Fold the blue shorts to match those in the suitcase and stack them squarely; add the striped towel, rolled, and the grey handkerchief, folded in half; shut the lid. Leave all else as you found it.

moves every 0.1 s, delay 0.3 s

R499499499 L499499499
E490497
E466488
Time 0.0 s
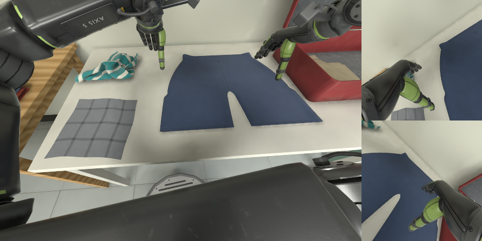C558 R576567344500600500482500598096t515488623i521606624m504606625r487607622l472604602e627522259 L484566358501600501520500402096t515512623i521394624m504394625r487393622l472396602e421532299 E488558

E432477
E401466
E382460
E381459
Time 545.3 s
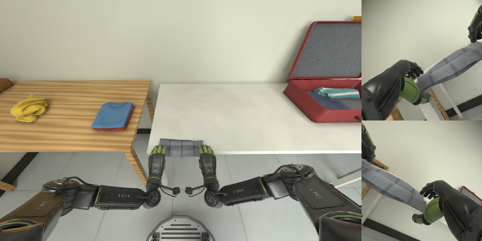C546 R529658338493559581500419559061t515509625i521585626m504585625r487585621l473588609e594605282 L479658338507559580500580441061t515491624i521415625m504415625r487415621l473412610e410611275 E500546

R501498508t500501500m500499500r500499500l500498500e496498505 L500498508501500500500t500498500i500501500m500501500r500501500l500501500
R501495504500500500500t500506500i500497500m500498500 L500495505500500500500t500499500l499499499
R500491500497500500500t500504500i500496500m500496500r500496500l500497500 L500492500498500500500t500496500i500504500m500504500r500504500l500503499
R500490498495500500500t500510499i500494499r500494500l500495500 L499490497495500500500t501491500i500505500m500502500l500503500
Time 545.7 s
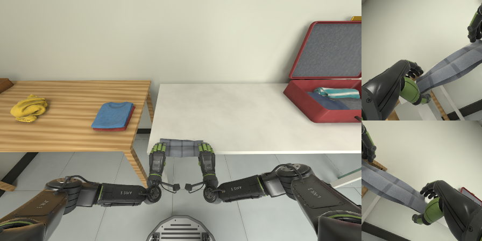C546 R529658343493556582499417556062t515508625i521585626m504585625r487586621l473587609e592605284 L479658343507557582500582443062t515492624i521415625m504415625r487414621l473413610e412611276 E500546

R500491498495500500500t501513498i500493499m500496499r500494500l500494500 L500491497494500500500t501483499i500508500m500504500r500506500l500506500e493492504
R499492498495500500500t500507500i500497500r500494500l500494500 L500493498495500500500t501490500i500504500r500506500l500506500
R499493499495500500500t500504500i500497501m500496500r500494500l500495500 L500493500495500500500i500503500m500504500r500507500l500507500
R500493500495500500500t500503500i500497500m500496500r500494500l500495500 L500493501495500500500t500496499i500504499m500505499r500506500l500506500
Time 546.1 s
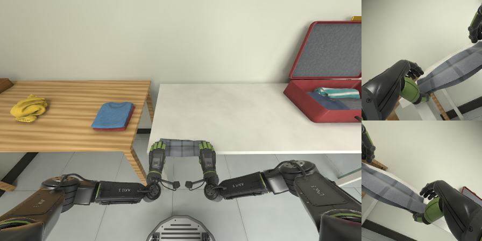C546 R529655342493561579499421561047t515518624i521579625m504581625r487580621l473581610e595601285 L479655342507562578500578438048t515483624i521421625m504418625r487419621l472417609e409609278 E500546

R500493500495500500500t500504499i500496499m500496500 L500493500495500500500t499502500i500503500m500505500r500502500l500502500
R500493500494500500500t500504500i500496500m500496500r500496500l500497500 L500492500494500500500t500495499i500503500m500501500r500503500l500503500
R500493500494500500500t500504500m500497500l500497500 L500492501494500500500t500493499i500502500m500501500
R500493500494500500500t500504500i500498500m500497500r500497500l500497500 L500493500495500500500i500503500r500503500l500503500
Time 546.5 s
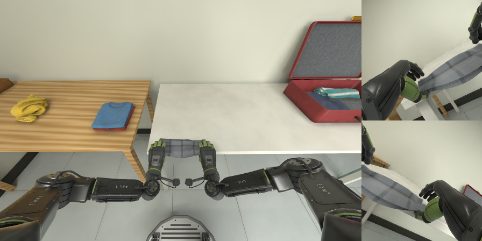C546 R529653342493567574500426568038t515522624i521574625m504576625r487573621l473575609e597599285 L479653342507568573500573432040t515480624i521426625m504424625r487426621l472424609e407607278 E500546

R500494500495500500500t500505499i500496499m500497500r500497500l500496500 L499495500495500500500t500494500i500503500m500502500r500502500l500502500
R500496500t500497500i500500501m500499500r500503500l500502500 L500496500t500496500i500503500m500502500r500502500l500502500
Ri500501501 Lt499505501i500499500m500503500r500498500l500498500
Rr500503500 L500499499r500498500l500498500
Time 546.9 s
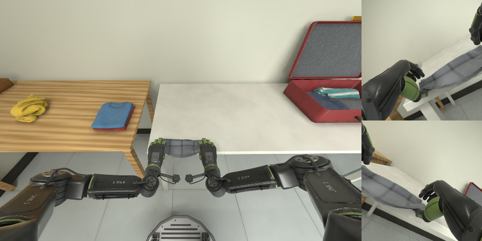C546 R529651342493573568500432573031t515526624i521571625m504573625r487569621l473572609e599596286 L479651342507573568500568426032t515474623i521428625m504425625r487429621l472427609e405605279 E500546

Rt500498501
Lt500502500
hold
hold
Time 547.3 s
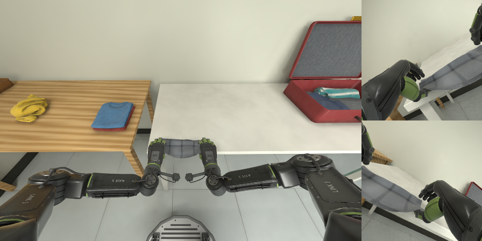C546 R529650342494574567500433574034t515523624i521572626m504572625r487572621l473574609e600595286 L479650343507575566500566425034t515477624i521428625m504428625r487428621l472426609e405604279 E500546

R500499500494500500500t500503499i500497499r500494500l500494500e502492504 L500500500494500500500t501497500i500501500r500505500l500505500
R499500501488500500500t501511498i500493499m500498500 L500500501488500500500t501488498i500505499m500503499
R499500502486500500500t500504500i500496500m500496501r500496500l500497500 L500500502487500500500t500496500i500504500m500505500
R500500502486500501500t499502501i500496501r500497500l500498500 L500500501487501500500t500498501i500503501r500504500l500503500e497489509
R500499501486500501500t499501501i500498500m500495500 L499500501487501500500t500500501i500503501m500504501
R500500501486499500500t500504499i500497499m500498499r500495500l500495500 L500500501486500500500t500497500i500505500m500504500r500503500l500504500
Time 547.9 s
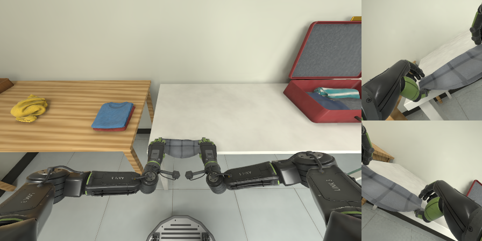C546 R529651343494581558500442581026t516528623i521567625m504571625r487567621l473569610e601592288 L479651343507582557500558418025t515471623i521431625m504430625r487432621l472430609e404602281 E500546

R499500501485499500500t501516495i500491497m500495498r500495500l500494500e501484508 L500500502485500500500t500496499i500503499m500501500r500504500l500505500
R500500502484500500500t500501500i500499500m500499500l500496500 L500501502483500500500t501487496i500507498m500503499r500504500l500505500
R500501502483500500500t501506499i500498500m500498500 L499501502483500501500t500497499i500502499m500501499r500504500l501504500
R500501501484500500500t499496502i500500501m500497501r500498500l500498500 L501500501485500500500t501490497i500506499m500504499
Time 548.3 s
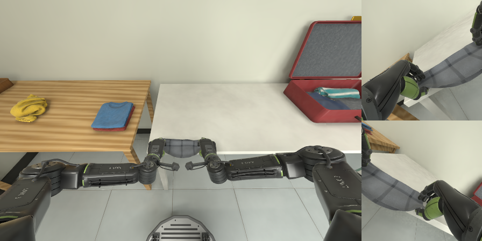C546 R529652343493592539500461592019t515531624i521563625m504566625r487563621l472565610e602586290 L479652343507592540500540408019t515470624i521436625m504435625r487436621l472434609e403597285 E500546

R500500501488500500500t500500502i500498501m500496501 L500499501488500500500t499503502i500501501m500503500l500501500
R500499501491500500500t499500502i500498501m500496501r500497500l500497500 L500499501491500500500m500503501r500503500l500502500
R499498501t500503500i500496500m500495500 L500499501t499503502i500501501m500503501l500502500
R500498501500500500500t501513496i500493498m500495498r500495500l500495500 L500499501500500500500t500498501i500503501m500504501r500505500l500505500
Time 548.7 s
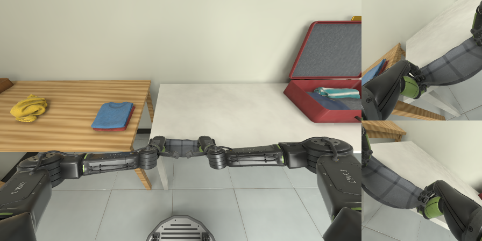C546 R529653343493598519500481598010t516536623i521560625m504563625r487560621l472562610e602582292 L479653343507598519500519402009t516462622i521440624m504437624r487440621l473439609e404593288 E500546

R500499501502500500500t503526489i499486495m500492497r500495500l500495500 L500499501i500504500m500505500r500505500l500505500
Rt504532482i499483492m501491495 L500499501502500500500t500496500i500506500m500505500r500505500l500505500e500497502
R500499500t504529484r500498500 Lt500495500i500506500m500506500r500505500l500505500e500497502
R500499500501500500500 Li500506500m500505500r500505500l500505500
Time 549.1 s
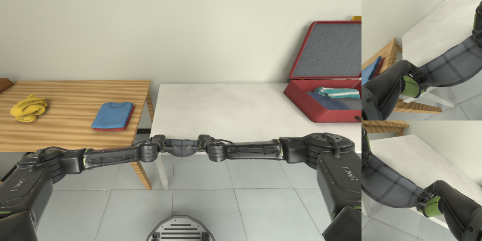C546 R529653344492599511500488599000t515541623i521555625m504557625r487555622l472557610e602580293 L479653344507599512500512401006t515463624i521443626m504442626r487445622l472443609e404592289 E500546

Rr500499500l500499500 Lt500494500i500507498m500506499r500504500l500504500
Rm500493497 Lm500506499
Lt501482493i499510496m500506497
Rt503526485 Lt504466485i498516493m501509495
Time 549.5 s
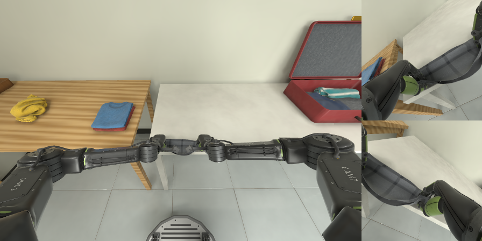C546 R529653344492599513500487599000t516546621i524555625m505554623r487552622l472554610e602580293 L479653344507599513500513401000t515462625i521448626m504447626r487451622l472449609e404591290 E500546

Ri495482492r500499500 Lt505457477i497521489m501511493
Lt506457478
Lm502510495
hold
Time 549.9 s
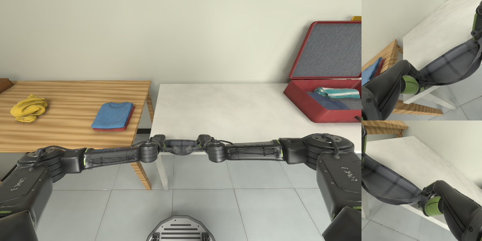C546 R529653344492599513500487599000t516546621i524556625m505554624r487552621l472554610e602580293 L479653344507599513500513401000t514462626i521450625m504451625r487453622l472451609e404591290 E500546

hold
hold
R500491500501500499500e500493503 L500491500501500500500i496524488
R500482501503500499500 L500482500502500500500
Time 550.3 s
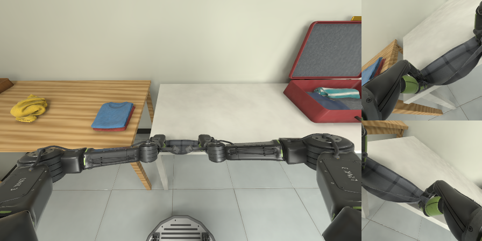C546 R529653344492599513500487599000t514546621i518557625m504554624r487551621l472554610e602580293 L479653344507599513500513401000t516460625i522448626m507451625r487453622l472451609e404591290 E500546

R500478502503500500500 L500478502503500500500
R500479502503500500500 L499479502503500500500
R500480504503500499500 L500479504503500500500
R500479506503500500500 L500479506503500500500
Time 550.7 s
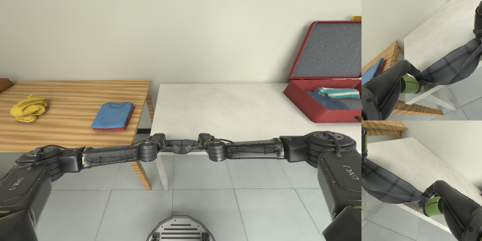C546 R529649344493599515500485599000t514546621i518557625m504554624r487551621l472554610e602578294 L479649344507599515500515401000t517460625i523448626m508451626r487453622l472451609e403590290 E500546

R500480508503500500500e502490502 L500480507503500500500
R500481508503500500500e501489503 L500481508503500500500
R500482508503500500500e500490503 L500481509504500500500
R500482508503500500500 L500482508503500500500
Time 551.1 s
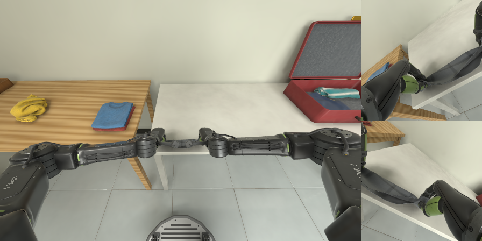C546 R529640347493598519500481598000t514546621i518557625m504554624r487551621l472554610e604574294 L478640347507598519500519402000t517460625i523448626m508451626r487453622l472451609e402586291 E500546

R500482508503500500500 L500482508503500500500
R500481509504500500500 L500481508503500500500e500491504
R499481509504499500500 L500481508503500500500e501490505
R499481509503499500500 L500481509504500500500e501492504
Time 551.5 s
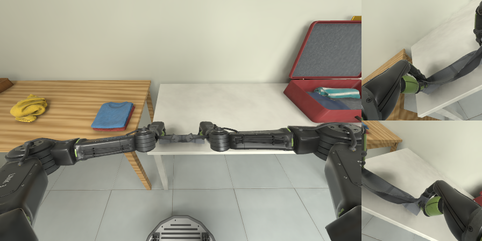C546 R529633351494597523500477597000t514546621i518557625m504554624r487551621l472554610e604570295 L479633351507597523500524403000t517460625i523448626m508451626r487453622l472451609e402584292 E500546

R500482509503500500500 L500483509504500500500e501493504
R500484508503500500500 L500483509503500500500
R500490504502500500500 L500490505
R500495501
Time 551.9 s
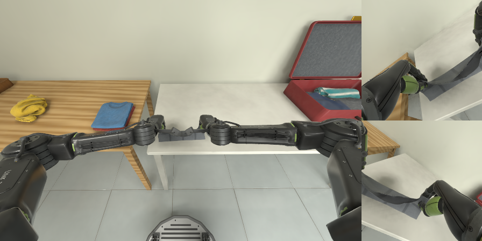C546 R529624356493596528500472596000t514546621i518557625m504554624r487551621l472554610e604566296 L479624355507595529500529404000t517460625i523448626m508451626r487453622l472451609e402580294 E500546

hold
hold
hold
hold
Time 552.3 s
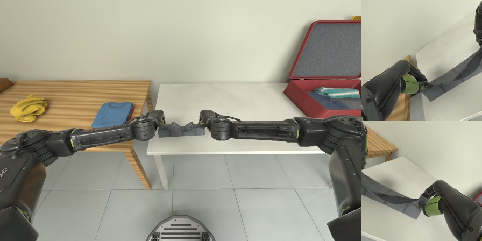C546 R529621358493595530500469595000t514546621i518557625m504554624r487551621l472554610e604565296 L479621358507595530500530405000t517460625i523448626m508451626r487453622l472451609e402578295 E500546

hold
hold
hold
L500498499
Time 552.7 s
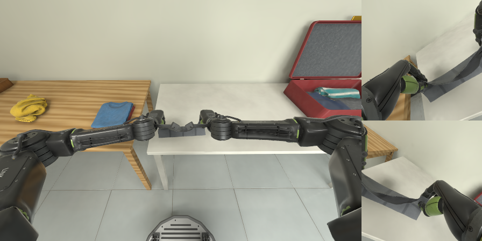C546 R529621358493595530500469595000t514546621i518557625m504554624r487551621l472554610e604565296 L479621358507595530500531405000t517460625i523448626m508451626r487453622l472451609e402578295 E500546

hold
hold
hold
R500499499
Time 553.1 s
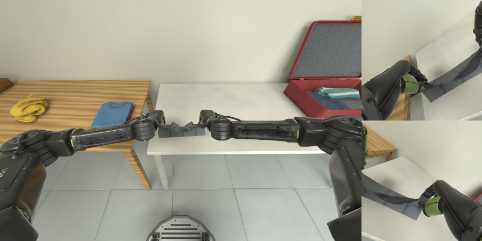C546 R529621358494595530500469595000t514546621i518557625m504554624r487551621l472554610e604565296 L479621358507595530500530405000t517460625i523448626m508451626r487453622l472451609e402578295 E500546

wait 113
R500505499499500500500 L500504499
R500511499498500500500 L500508499498500500500
R500514499498500500500 L500510499
R500513499498500500500 L500509499498500500500
R500513499498500500500 L500510499497500500500
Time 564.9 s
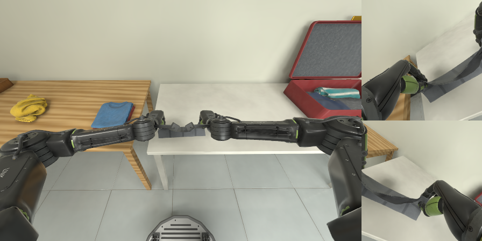C546 R529623358494595529500471596000t514546621i518557625m504554624r487551621l472554610e604566296 L479622358507595530500530405000t517460625i523448626m508451626r487453622l472451609e402579295 E500546

R500513499497500500500e496502502 L500510499497500500500
R500513500497500500500 L500510500497501500500
R500512500497500501500 L500510500497500500500
R500513499497500501500 L500511499497500500500
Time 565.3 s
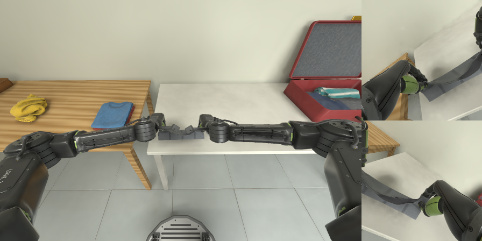C546 R529630357494597525500475597000t514546621i518557625m504554624r487551621l472554610e603569296 L479628357507596525500525403000t517460625i523448626m508451626r487453622l472451609e403581294 E500546

R500512500496500500500 L500512500496500500500
R500512501495500500500 L500512501494500501500
R500510503493500500500 L500511503493500501500
R501508507492500500500 L500509507493500500500
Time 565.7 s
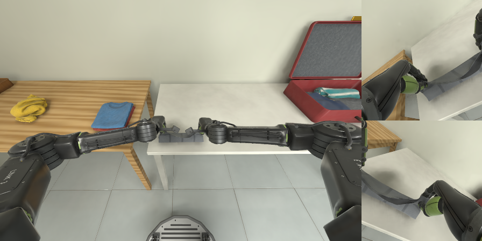C546 R529636358493598521500479598000t514546621i518557625m504554624r487551621l472554610e602571296 L479632358507597521500521402000t517460625i523448626m508451626r487453622l472451609e404582294 E500546

R500505511492500500500 L500507511493500499500
R499503512493500500500 L500506512493500500500
R500502513494500500500e488493509 L500504513493500500500
R500501513494500500500 L500502514493500500500e511493510
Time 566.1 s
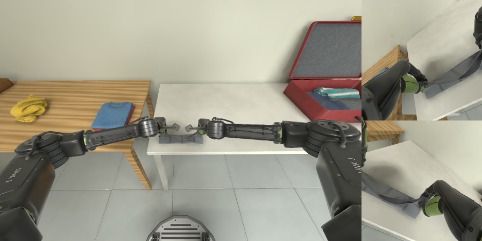C546 R529641360493599508500492600000t514546621i518557625m504554624r487551621l472554610e598571298 L479638360507599509500509400000t517460625i523448626m508451626r487453622l472451609e407582296 E500546

R500500514494500500500 L500501514494500500500e512492510
R500501514494500500500 L500501514495500500500
R500501514495500500500 L500501513495500500500
R500500513495500500500 L500500514495500500500
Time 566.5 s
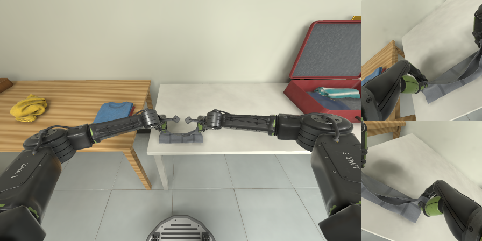C546 R529642366493600499500501600000t514546621i518557625m504554624r487551621l472554610e594568302 L479640366507600498500498400000t517460625i523448626m508451626r487453622l472451609e412580300 E500546

R500499514495500500500 L500499514495500500500
R500500514495500500500 L500500514496500500500
R500500514496500500500 L500500514496500500500
R500500513496500500500 L500499514496500500500
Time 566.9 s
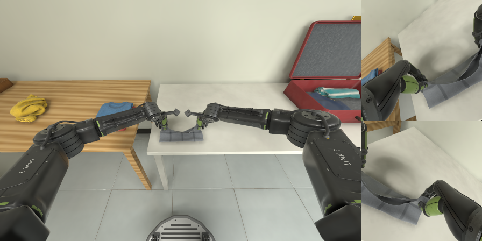C546 R529642372493599490500510600000t514546621i518557625m504554624r487551621l472554610e589568304 L479641372507599490500490400000t517460625i523448626m508451626r487453622l472451609e417579303 E500546

R500499512496500500500 L500498512496500500500
R500499507 L500499507
hold
hold
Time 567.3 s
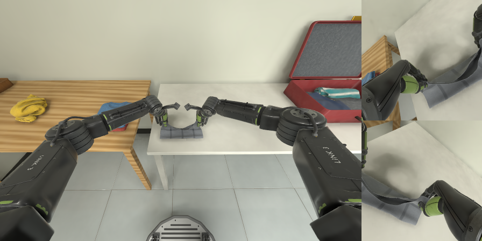C546 R529643378493598483500517599000t514546621i518557625m504554624r487551621l472554610e582569306 L479641378507598483500483401000t517459625i523448626m508451626r487453622l472451609e424578305 E500546

hold
hold
hold
hold
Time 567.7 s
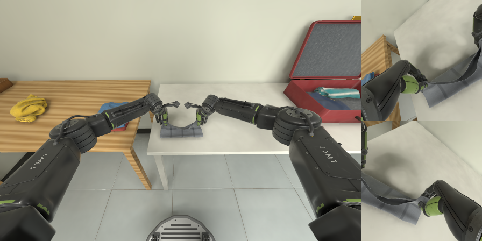C546 R529643379493598483500517599000t514546621i518557625m504554624r487551621l472554610e582569307 L479641379507598483500483401000t517459625i523448626m508451626r487453622l472451609e425578306 E500546

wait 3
R500492498503500500500 L499492498503500500500
R500484498506500500500 L499485498506500500500
R500475498510500500500e511486499 L499478498510500501500
R500470497513500500500 L500473497513500500500
R500468497514500500500 L500471496514500500500
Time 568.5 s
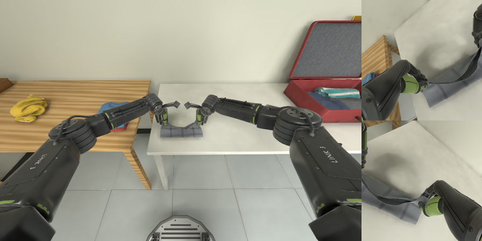C546 R529642379493599485500515599000t514546621i518557625m504554624r487551621l472554610e583568306 L479640379507599485500485401000t517459625i523448626m508451626r487453622l472451609e424578305 E500546

R500469496514500500500 L500471496514500500500e485492496
R499468497515500500500 L500470497515500500500e486492496
R499469497515500500500 L499470496515500500500e487495495
R500469496515500500500 L500471495515500500500e489497495
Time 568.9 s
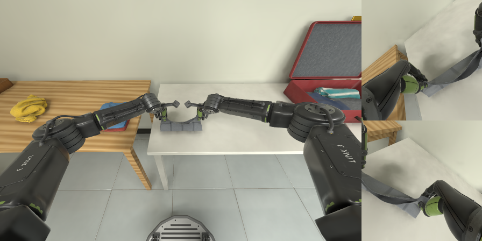C546 R529629379493600505500495600000t514546621i518557625m504554624r487551621l472554610e592561304 L479628379506600505500505400000t517460625i523448626m508451626r487453622l472451609e415574303 E500546

R500469495515500500500 L500470496515500500500
R500470495515500500500 L500470496515500500500
R500470496515500500500e509496495 L500470496515500500500
R500471495515500500500 L500471495515500500500
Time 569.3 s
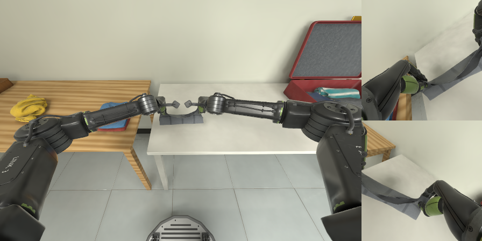C546 R529615379493596528500472596000t514546621i518557625m504554624r487551621l472554610e597559301 L479615378506596528500528404000t517460625i523448626m508451626r487453622l472451609e409572301 E500546

R500471495515500500500 L500471495515500500500e494499496
R500476496513500500500 L501475496513500500500e495497497
R501484497509500500500 L500483497509500500500
R500493498 L500492498
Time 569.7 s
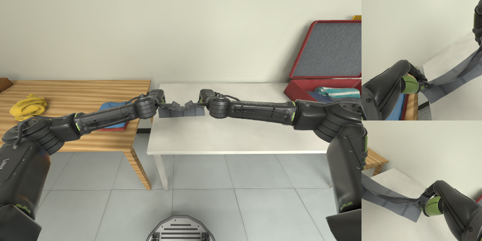C546 R529603378494588546500453589000t514546621i518557625m504554624r487551621l472554610e600557299 L479603378506588546500547412000t517460625i523448626m508451626r487453622l472451609e406571299 E500546

R500496499
R499498499501500500500
hold
L500499498501500500500
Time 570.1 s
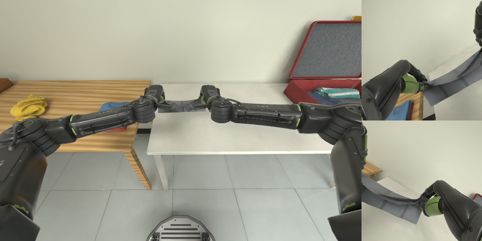C546 R529596377493581558500442581000t514546621i518557625m504554624r487551621l472554610e602558298 L479596377506581558500558419000t517460625i523448626m508451626r487453622l472451609e405571299 E500546

Rt505527485
L500499499
Ri502480491m501493497l501499500
hold
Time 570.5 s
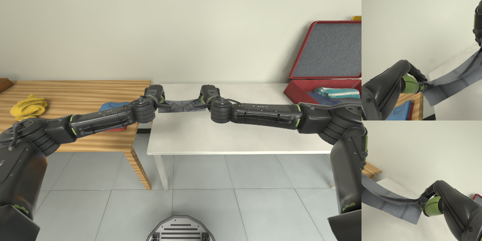C546 R529596377493581559500441581000t514546621i518557625m504554624r487551621l472554610e602558298 L479596377506581559500559419000t517460625i523448626m508451626r487453622l472451609e405572298 E500546

Rt505527485
hold
hold
hold
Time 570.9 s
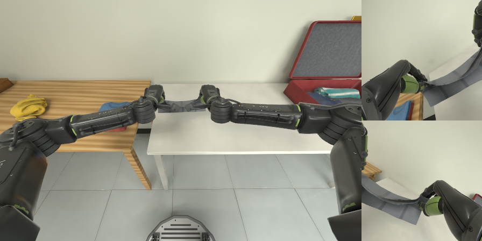C546 R529596377493581559500441581000t515546622i520557625m504555624r487551621l473553610e602558298 L479596377506581559500559419000t517460625i523448626m508451626r487453622l472451609e405572298 E500546

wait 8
R501499508494499500500 L500498509494500500500
R501499512489499500500 L500498513489500499500
R501498488492500500500 L500497488492500499500
R500498467e510496493 L499498466e488497493
R500498497e499498501 L499497497e499497500
R500498534e485499510 L500498535e513497509
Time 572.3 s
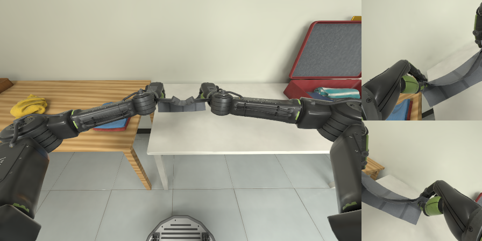C547 R529596377493587550500450587000t515546622i520557625m504555624r487551621l473553610e602555297 L479596377507587550500550413000t517460625i523448626m508451626r487453622l472451609e406569299 E500546

R500501510e496501502 L500501510e503501502
R500500469e512501492 L500501468e488502492
R500497489e503500498 L500497488e497500498
R500497528e487500509 L500497529e512498508
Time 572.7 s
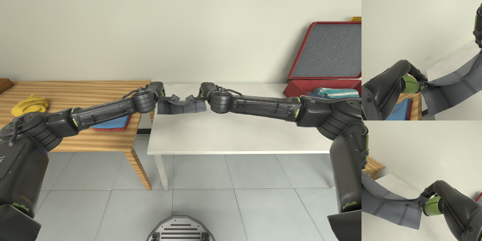C546 R529596382493587549500450587000t515546622i520557625m504555624r487551621l473553610e600555300 L479596382507587550500550413000t517460625i523448626m508451626r487453622l472451609e407568301 E500546

R500500511e495501503 L500500511e504500503
R500501472e511501493 L499501471e490503493
R501498476 L499498475e491502494
R500496503 L500496504e503499502
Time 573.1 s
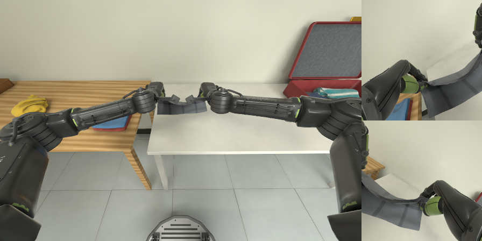C546 R529596380493587549500451587000t515546622i520557625m504555624r487551621l473553610e601555299 L479596380507587549500549413000t517460625i523448626m508451626r487453622l472451609e407568300 E500546

R500499514 L500499514
hold
L500500501
hold
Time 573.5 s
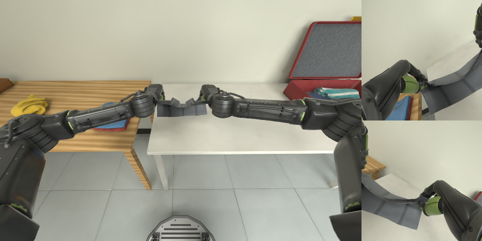C546 R529596377493587550500450587000t515546622i520557625m504555624r487551621l473553610e602555299 L479596378507586550500550413000t517460625i523448626m508451626r487453622l472451609e405569300 E500546

hold
hold
hold
hold
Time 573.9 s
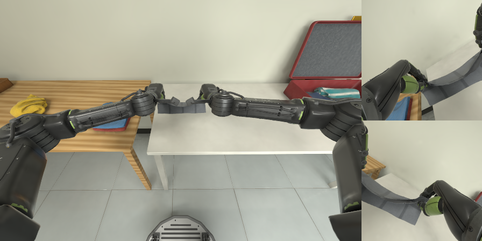C546 R529596377493587550500450587000t515546622i520557625m504555624r487551621l473553610e602555298 L479596377507587550500550413000t517460625i523448626m508451626r487453622l472451609e405569300 E500546

hold
hold
hold
hold
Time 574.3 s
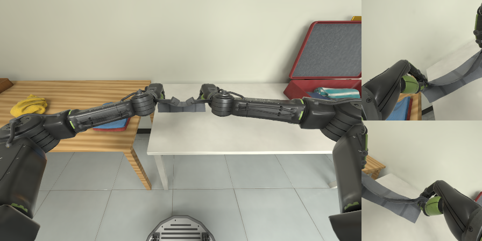C546 R529596377493587550500450587000t515546622i520557625m504555624r487551621l473553610e602555298 L479596378507587550500550413000t517460625i523448626m508451626r487453622l472451609e406569299 E500546

hold
R500500499 L500500499
R499508498 L500508498
R499517498 L500517497
